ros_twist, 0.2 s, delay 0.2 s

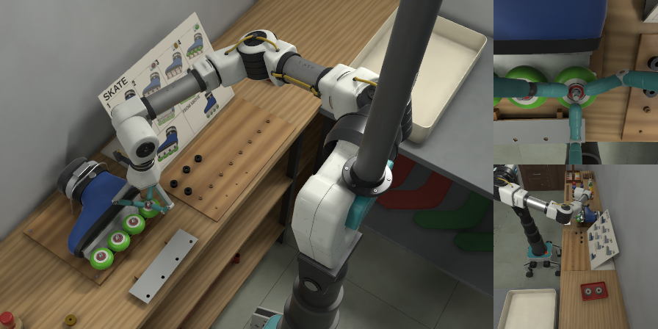R 497 27 59, 0 0 -100, -51 -86 0, 21, tips 0 -16 166, 15 9 167, -15 8 167. Base. Camera -178 689 1487, 30 -52 -80, -84 -55 4

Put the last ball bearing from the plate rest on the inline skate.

twist: {linear: {x: 0.001, y: -0.002, z: 0.022}, angular: {x: 0.00, y: 0.00, z: 0.00}}
gripper: {position: 0.027}
thumb: {thumb_x: 0.000, thumb_y: 0.001, thumb_z: 0.004}
index: {index_x: -0.003, index_y: -0.003, index_z: 0.005}
middle: {middle_x: 0.005, middle_y: -0.002, middle_z: 0.003}
cmd_vel: {linear: {x: 0.000, y: 0.000}, angular: {z: 0.00}}
